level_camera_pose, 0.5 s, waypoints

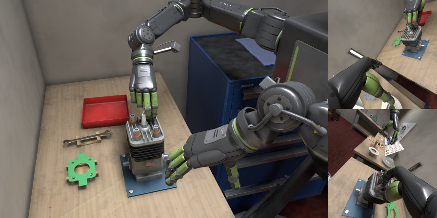R -41 503 702, 2 98 -21, 8 -21 -97, 16, tips 14 32 124, 24 62 125, 6 63 125, -10 40 62, -22 39 57. L 75 429 384, 0 100 0, 96 0 -28, 96, tips 15 12 123, 21 -106 124, 4 -106 125, -13 -107 122, -28 -104 102. Base. Camera 706, 0 57 82, 100 0 0
R490626425502598479508479403016t500500500i500500500m500500500r500500500l500500500 L519607346500600500596500472096t500500500i500500500m500500500r500500500l500500500 B500500500

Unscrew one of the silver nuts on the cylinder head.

R490626425491598480459478411016t500501500r500500504l500500502
